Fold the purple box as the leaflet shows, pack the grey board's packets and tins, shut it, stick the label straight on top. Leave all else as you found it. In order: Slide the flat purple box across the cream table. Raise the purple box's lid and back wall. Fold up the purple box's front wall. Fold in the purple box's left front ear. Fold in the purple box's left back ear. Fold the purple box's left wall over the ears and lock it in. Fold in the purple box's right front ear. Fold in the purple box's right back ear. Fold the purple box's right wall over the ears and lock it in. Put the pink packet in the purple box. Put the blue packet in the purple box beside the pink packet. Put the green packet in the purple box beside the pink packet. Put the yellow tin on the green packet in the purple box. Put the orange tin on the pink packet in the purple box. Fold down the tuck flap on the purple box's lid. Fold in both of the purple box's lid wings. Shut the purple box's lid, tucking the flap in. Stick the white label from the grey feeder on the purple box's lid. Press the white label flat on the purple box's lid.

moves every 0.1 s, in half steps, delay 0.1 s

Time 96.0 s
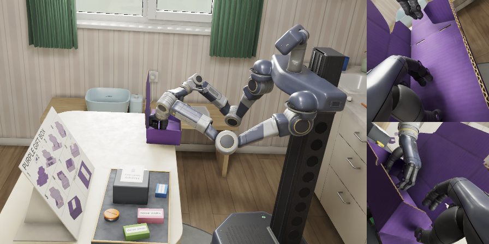C525 R499714729463582456448442436040t515520624i523574625m506574626r491540566l479539560e583738775 L490724684499600501528501404051t515486624i524420626m506421625r490460566l478461559e554703626

R469502534494520477500 Lt501491500
R466502542493522473500
R466502540494522475500
R467502538496524473500 Li499503499m501500500
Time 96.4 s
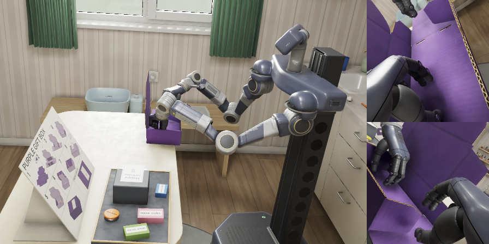C525 R495713735470585456434448445040t515520624i523574625m506574626r491540566l479539560e580734779 L490724684499600500528501404051t515487624i524420626m506421626r490460566l478461559e554703626

R467502538494524475500
R466502540494524475500
R465502538494522475500 Lt501491500
R465506533494522475500
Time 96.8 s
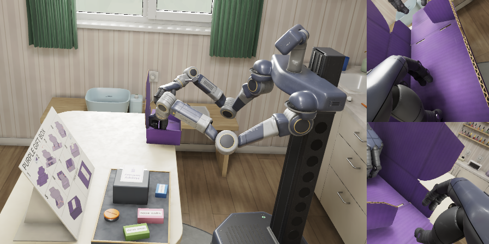C525 R489713744479588458416461461040t515520624i523574625m506574626r491540566l479539560e576729783 L490724684499600500528500404050t515486625i523422625m507421625r490460566l478461559e554702626

R463510525493524476500 Li500500501
R460514517492524477500 Lt501490499
R460520508490524479500e500488511 Li500499500
R460524497490524479500 Li500499500
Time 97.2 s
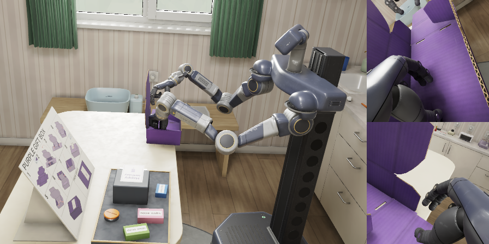C525 R483714750488589455405476479040t515520624i523574625m506574626r491540566l479539560e570723786 L490724684499600500528500404050t515486625i523422625m507421625r490460566l478461559e554702626

R460526483490524479500 Li500499500m499500500
R467522453492520486500
R483516432494512492500 Li500498501m499501501
R510510451
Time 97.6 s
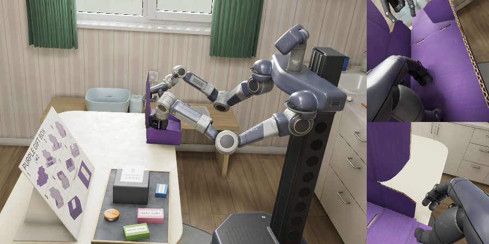C525 R476719745492587450401489497040t515520624i523574625m506574626r491540566l479539560e565722784 L490724684499600500528500404050t515486624i523422625m506420625r490460566l478461559e554702625

R528504483499502499500
R535504499 Li501498500
R535506499e545520511
R537504489 Li501497500m500501500
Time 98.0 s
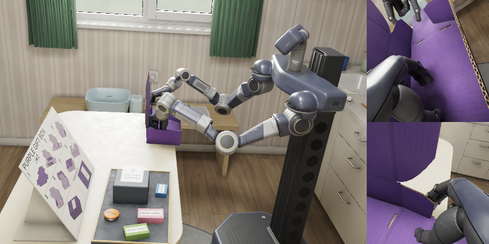C525 R482719739492586449400491500040t515520624i523575626m506574626r491540566l479539560e568725782 L490724684499600501528501404050t515486624i523422626m506420625r490460566l478461559e554703625

R538504476
R534504463
R527504456
R514504449i500497500 Lt500491500
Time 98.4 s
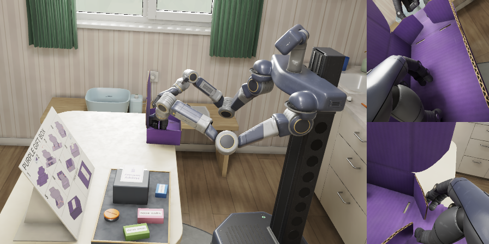C525 R491719734492586450400491500041t515520624i524576626m506574626r491540566l479539560e573729781 L490724684499600500528500404050t515486624i524421625m506420625r490460566l478461559e554703625

R503504446 Li501497500
R493506453i501497499
R486506463 Lm500502501
R482504473
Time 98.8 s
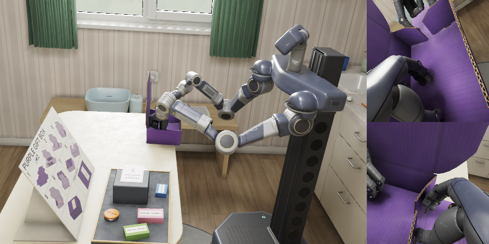C525 R494719725493586450400491500039t515520624i523573626m506574626r491540566l479539560e571730778 L490724684499600500528500404050t515486624i524421625m506420625r490460566l478461559e554702626

R484504482i500501500e501496507
R496504507i500502501e520500514
R506504537t501499500i500503501
R497504565
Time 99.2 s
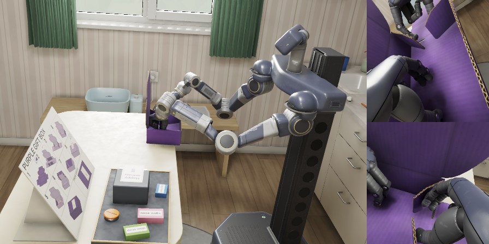C525 R492719721493586450400491500039t514520624i524572625m506574626r491540566l479539560e570729778 L490724684499600500528500404051t515486625i524419625m506421625r490460566l478461559e554703626

R486506579i500502500 Li500500501
R486506554i500501500 Lm500501500
Li499501500
Rt500501500 Lt500490499i499501500
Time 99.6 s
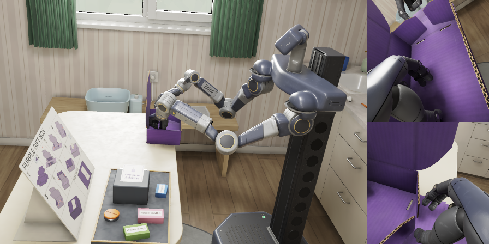C525 R492719735493586449400491499041t515519624i524575625m506574626r491540566l479539560e574730781 L490724684499600500528500404051t515486625i524419626m506421625r490460566l478461559e554703626

R493504499
Lt501490499
R496504501501498501500t500496500i500504500m500504500 Li499502500
R504502513504492510500t500492500i500507500m500508500 Li499503500
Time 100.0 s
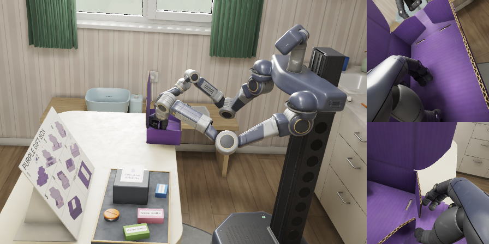C525 R492719735493586450400491499040t515519624i524575625m506574626r491540566l479539560e574730781 L490724684499600500528500404051t515486624i524419626m506421625r490460566l478461559e554703626

R513502524508484520500
R517500531510480524500i500504500
R517500531510480524500 Li499504500
R517502531510480524500
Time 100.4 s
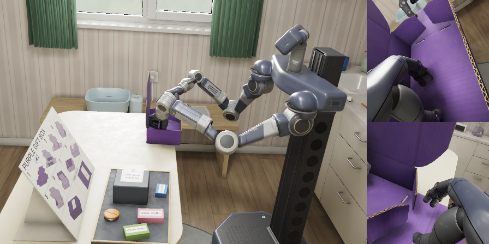C525 R496718741485587454404476486055t515512624i524582625m506582626r491540566l479539560e580732781 L490724684499600500528500404051t515486624i524419625m506421625r490460566l478461559e554703626

R517502531511480525500e555518496 L492538497
R518500533511480525500 L492528497m501500501
R518502533510480524500 L493514499i499505500
R520504534508480525500 L493502499m501499501
